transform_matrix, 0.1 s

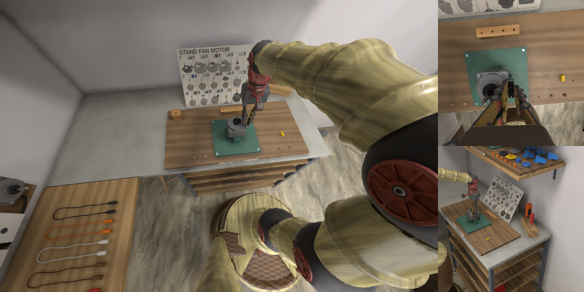R 461 79 154, 0 -1 -100, 11 -99 1, 14. Camera 38 194 677, 47 2 -88, 3 -100 0
matrix: 0.994 0.109 0.003 0.461 0.109 -0.994 -0.007 0.079 0.002 0.008 -1.000 0.154; gripper: 0.014

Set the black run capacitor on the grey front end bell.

matrix: 0.994 0.110 0.002 0.461 0.110 -0.994 -0.007 0.079 0.001 0.007 -1.000 0.153; gripper: 0.029
